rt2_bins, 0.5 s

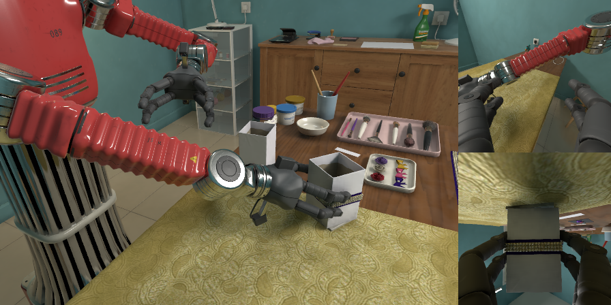R 769 87 67, 61 69 -39, -75 66 -1, 73, tips 18 -46 147, 18 43 147, -18 42 146, -18 -45 147. L 479 16 215, 41 -88 -24, -90 -44 8, 110, tips 18 63 147, 18 -63 147, -18 -63 147, -18 63 147. Camera 860 -447 437, -44 77 -47, 88 48 -4

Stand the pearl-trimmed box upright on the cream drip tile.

0 128 128 132 129 129 128 138 128 128 128 128 128 128 128 128 128 128 128 128 128 128 128 128 128 128 31 128 128 128 128 128 128 128 128 128 128 128 128
